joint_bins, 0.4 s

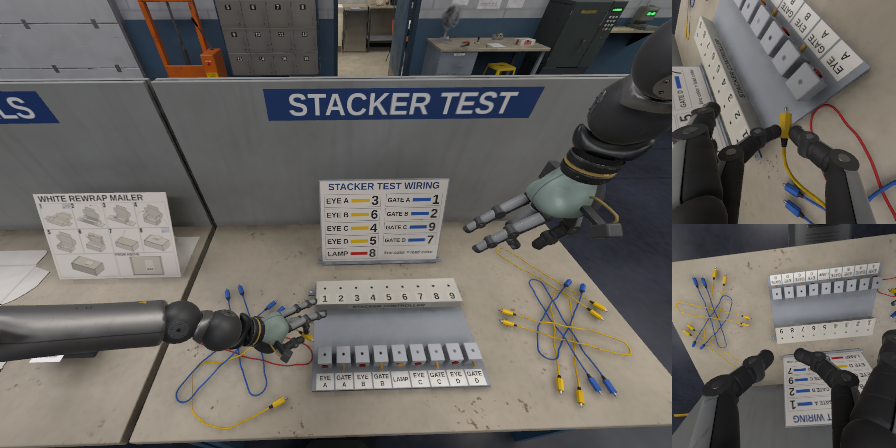R joints -18 135 24 119 -65 36 54, 443 -345 437, 0 0 -100, 0 100 0, 23, tips 0 -21 145, 23 103 129, 0 19 146, -23 103 129. L joints 63 57 -111 119 -14 -17 81, 413 89 96, 26 -60 -76, -62 50 -61, 7, tips 0 14 144, 23 -78 145, 0 -10 146, -23 -87 141. Torso joints 922. Base. Head 0 45. Camera 136 0 791, 70 0 -71, 0 -100 0

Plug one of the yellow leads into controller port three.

128 128 128 128 128 128 128 46 128 128 128 128 128 128 128 128 128 128 128 128 137 114 123 126 139 114 81 0 128 128 128 128 128 128 128 128 128 128 128 128 128 128 128 128 128 128
